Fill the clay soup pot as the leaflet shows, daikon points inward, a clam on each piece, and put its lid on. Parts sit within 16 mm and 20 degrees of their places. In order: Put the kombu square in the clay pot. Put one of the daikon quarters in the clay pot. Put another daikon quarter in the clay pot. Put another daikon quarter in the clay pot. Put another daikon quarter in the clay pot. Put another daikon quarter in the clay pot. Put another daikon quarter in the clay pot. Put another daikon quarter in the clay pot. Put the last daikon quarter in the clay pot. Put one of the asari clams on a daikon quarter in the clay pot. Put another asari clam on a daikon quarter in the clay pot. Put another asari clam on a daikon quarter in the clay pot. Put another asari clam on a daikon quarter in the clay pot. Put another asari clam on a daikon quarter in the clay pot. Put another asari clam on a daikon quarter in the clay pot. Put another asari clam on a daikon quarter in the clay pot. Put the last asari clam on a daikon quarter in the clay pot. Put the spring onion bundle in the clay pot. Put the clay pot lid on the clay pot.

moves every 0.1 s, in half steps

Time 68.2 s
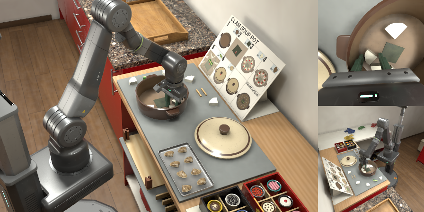C542 R523784566500600499431500572045e467657540

hold
hold
hold
hold
R496464498
R500428500
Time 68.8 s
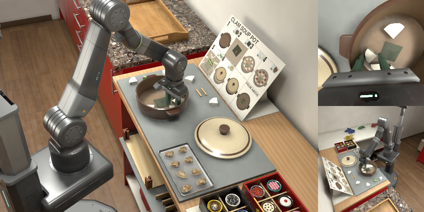C542 R523779566500600499431500572041e466656539

R514404503
R534406508500498500509
R566430519
R593462528
R611494532
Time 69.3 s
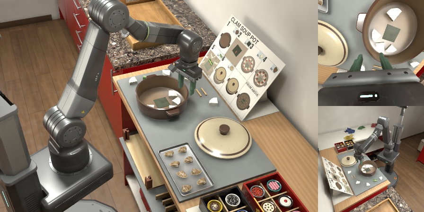C542 R539762571500600500430500571050e466654536

R616518532
R610534530501498498500
R602542528
R584544524
R563542517
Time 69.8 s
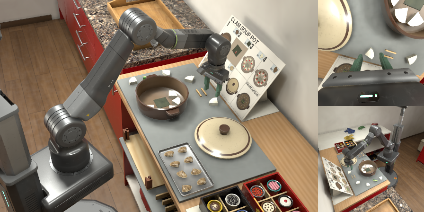C542 R566772579500600500429500571050e487672546

R535538510
R512534503
R499520502
hold
hold
hold
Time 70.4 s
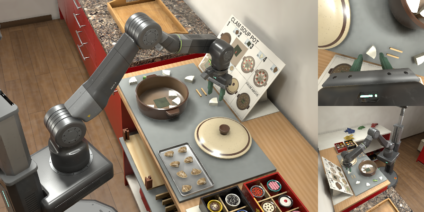C542 R569778580500600500429500571050e492678549

R496520500
R496540500
R497542501
R498532499
R496516498
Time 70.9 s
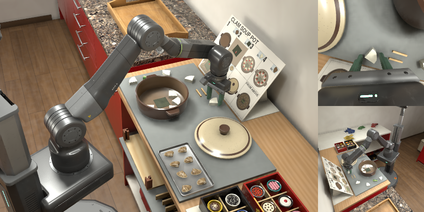C542 R569786580500600500429500571050e494681550

R498504499
hold
R498498499500500500484
hold
hold
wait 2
